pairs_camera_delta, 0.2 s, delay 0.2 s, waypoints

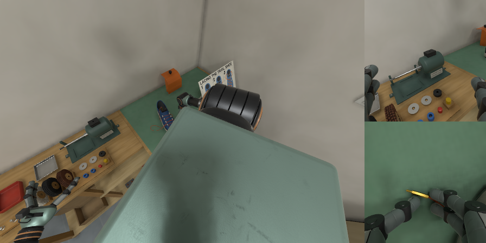R 8 -24 1005, 0 54 84, -61 66 -43, 13, tips 0 -16 145, 12 14 146, -12 15 146. L -538 260 515, -20 -70 68, 97 -2 26, 126, tips 0 75 145, 12 -74 147, -12 -74 147. Base. Head -62 57. Camera 1649, 0 -54 -84

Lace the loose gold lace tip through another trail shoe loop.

R: position x=+2 y=+1 z=+1 rotation rx=+0.1 ry=+0.0 rz=-0.2 grip=-6 thumb thumb_x=+0 thumb_y=+3 thumb_z=+0 index index_x=+0 index_y=-4 index_z=+0 middle middle_x=+0 middle_y=-4 middle_z=+0 | L: position x=+1 y=+0 z=-1 rotation rx=+0.1 ry=+0.0 rz=+0.0 | base forward=+0 left=+0 turn_left=+0.0 | head pan=+0.1 tilt=+0.0
